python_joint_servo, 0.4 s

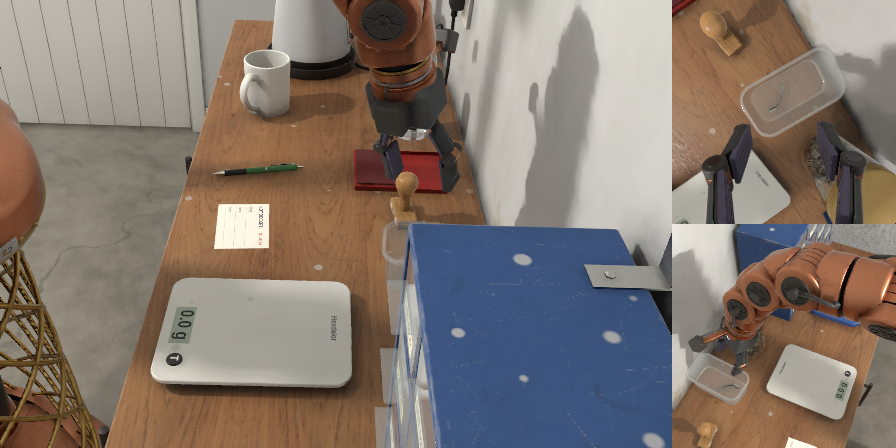R joints -15 16 -18 12 -146 -22 112, 543 479 172, 8 28 -96, 96 22 15, 60. Torso joints 575. Camera 975 -112 628, -56 58 -59, 70 71 3
arm.servo_j([-0.268, 0.271, -0.313, 0.209, -2.544, -0.389, 1.952])
arm.gripper.move(0.060)
torso.move(0.575)

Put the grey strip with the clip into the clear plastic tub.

finish()
